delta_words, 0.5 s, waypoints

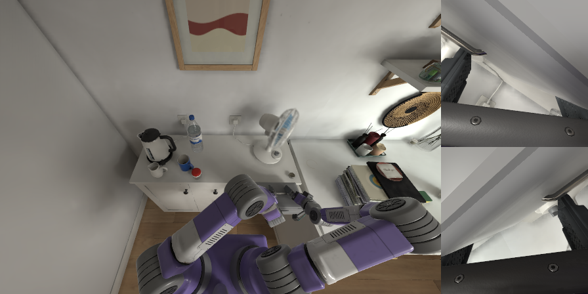R 416 825 325, -3 67 74, -87 -38 30, 94. L 236 827 327, 5 67 74, -88 38 -29, 94. Camera 1702, 0 79 62, 100 0 0

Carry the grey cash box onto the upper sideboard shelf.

R left 11 down 52 away 1 tipleft 2 L right 11 down 48 near 2 tipright 2
